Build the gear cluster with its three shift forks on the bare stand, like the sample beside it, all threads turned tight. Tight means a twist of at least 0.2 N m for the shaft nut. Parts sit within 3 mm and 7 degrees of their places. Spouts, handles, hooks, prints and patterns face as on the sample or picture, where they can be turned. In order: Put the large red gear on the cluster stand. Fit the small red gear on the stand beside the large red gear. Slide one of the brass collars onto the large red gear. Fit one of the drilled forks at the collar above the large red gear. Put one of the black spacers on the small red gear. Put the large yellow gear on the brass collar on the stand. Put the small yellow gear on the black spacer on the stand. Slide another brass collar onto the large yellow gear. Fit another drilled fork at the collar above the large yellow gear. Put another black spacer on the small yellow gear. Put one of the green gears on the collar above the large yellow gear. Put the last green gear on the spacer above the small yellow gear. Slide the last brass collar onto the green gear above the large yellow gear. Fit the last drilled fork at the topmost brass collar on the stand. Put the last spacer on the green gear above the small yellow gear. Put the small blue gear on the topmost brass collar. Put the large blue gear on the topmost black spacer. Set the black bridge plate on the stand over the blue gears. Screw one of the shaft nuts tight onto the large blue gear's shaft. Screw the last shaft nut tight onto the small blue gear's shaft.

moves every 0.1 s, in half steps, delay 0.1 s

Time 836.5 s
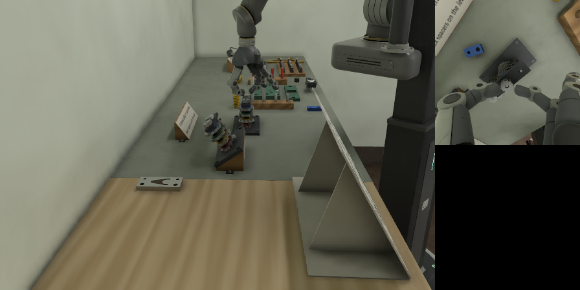C523 R523610630500600500566500575025t500475658i530619662m500523660r470623659e570468582

R498500501500394500500i500505496r500502498
R498498501498394501500i500508493r500502498
R501498502500394500500i500504496
R501500502500394500500i500502498r500503497
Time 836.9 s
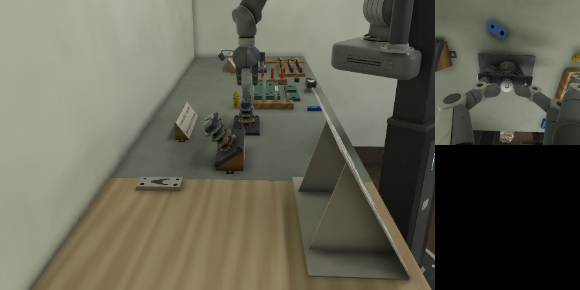C523 R523610630500600500489500599025t500475658i530624657m500523660r470622659e572463594

R499500498500394500500
R498500501500394500500e505490541
R500500500499394498500
R499500498500394500500
